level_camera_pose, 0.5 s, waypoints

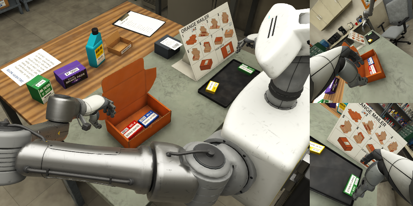R 496 957 1254, 0 100 0, -72 0 69, 104, tips 9 -9 133, 26 111 135, 7 111 136, -11 43 72. L -190 820 686, 10 99 14, -57 17 -80, 44, tips 14 -21 134, 25 -81 135, 6 -81 135, -11 -81 131. Base. Camera 1087, 0 73 69, 100 1 0
R624739564500600500428500569104t500500500i500500500m500500500r500500500 L453705422510599514443517420044t500500500i500500500m500500500r500500500 B500500500

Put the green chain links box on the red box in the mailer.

R628739566500600500428500570104 L453705422510599514443517420045r500500501
